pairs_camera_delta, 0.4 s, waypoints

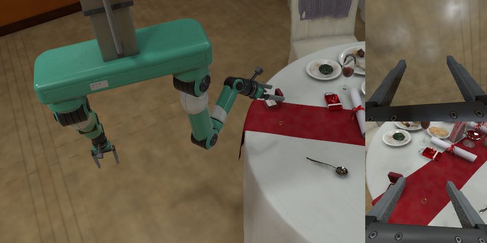R 396 -123 1821, 80 8 59, 43 60 -67, 80. L -362 204 2073, 12 70 71, -97 25 -8, 80. Base. Camera 2195, -12 -70 -70

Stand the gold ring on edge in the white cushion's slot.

R: position x=+7 y=+42 z=+42 | L: position x=+7 y=+41 z=+41 | base forward=+0 left=+0 turn_left=+0.0
